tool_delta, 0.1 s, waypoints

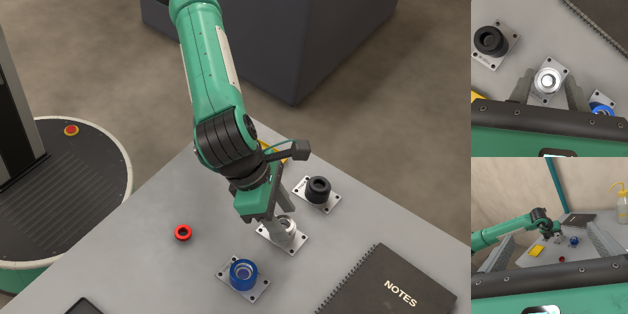R -311 526 441, 100 7 6, 5 22 -97, 110. L 111 798 521, 49 86 -10, -22 1 -98, 48. Camera 845, 3 77 63, 100 -4 0

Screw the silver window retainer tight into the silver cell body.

R500500500500500500500 L499500500505500492500
